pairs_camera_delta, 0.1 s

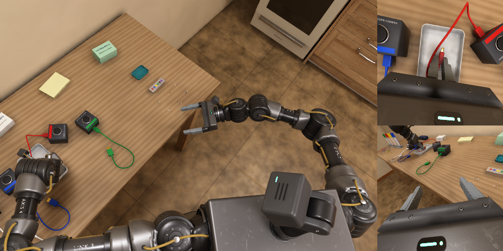R -13 -21 1218, -97 18 13, -11 -90 42, 92. L -535 147 1131, -49 4 87, 68 -61 41, 9. Camera 1172, 15 -43 -89

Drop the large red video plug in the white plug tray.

R: position x=+0 y=+0 z=+0 | L: position x=+0 y=+0 z=+0 grip=+19
